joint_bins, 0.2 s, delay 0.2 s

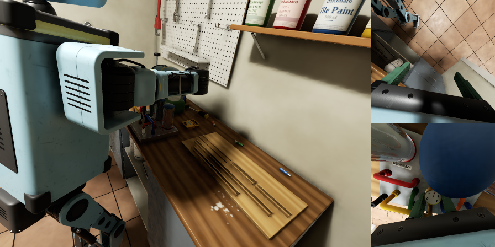R joints 96 21 -100 98 -97 79 80, 429 -55 80, 1 0 -100, -3 -100 0, 36. L joints -14 68 41 134 86 -113 31, 252 447 194, 0 -1 -100, 0 100 -1, 110. Torso joints 503. Base. Camera -287 -562 538, 81 31 -50, 42 -90 12

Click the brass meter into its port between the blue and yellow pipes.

126 128 127 127 127 127 127 52 128 128 128 128 128 128 128 255 128 128 128 128
